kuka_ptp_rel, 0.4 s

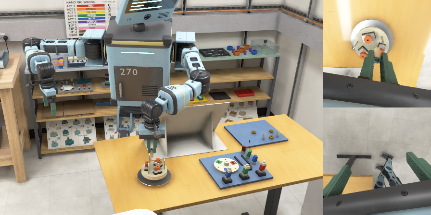R joints 99 92 -91 129 -94 87 91, 304 -432 225, 0 -1 -100, -81 -58 1, 110. L joints 97 16 -92 64 -94 85 55, 572 105 176, -1 1 -100, 11 -99 -1, 13. Torso joints 495. Base. Camera 1931 187 1074, -89 -3 -45, -4 100 2

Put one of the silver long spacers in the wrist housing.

R: PTP_REL {A1 -0.04, A2 0.01, A3 -0.04, A4 -0.16, A5 0.01, A6 -0.08, A7 -0.17}
L: PTP_REL {A1 -0.91, A2 -2.92, A3 -0.25, A4 -4.27, A5 -0.34, A6 -0.84, A7 -1.26}
L: GRIP(7.6)
